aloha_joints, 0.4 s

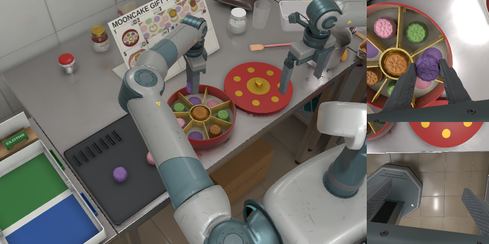R joints 109 59 -88 130 -71 97 -107, 440 -283 248, 0 0 -100, 0 -100 0, 128. L joints 98 2 -107 63 -75 79 -43, 699 -47 108, -1 0 -100, 98 -20 -1, 42. Torso joints 708. Camera -117 444 1159, 53 -29 -80, -49 -87 0
[1.710, 0.035, -1.861, 1.101, -1.307, 1.385, -0.755, 0.33, 1.896, 1.026, -1.533, 2.270, -1.238, 1.701, -1.872, 1.00, 0.708]

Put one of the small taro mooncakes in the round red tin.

[1.661, -0.006, -1.868, 1.038, -1.336, 1.361, -0.845, 0.30, 1.896, 1.026, -1.533, 2.270, -1.238, 1.701, -1.872, 1.00, 0.708]
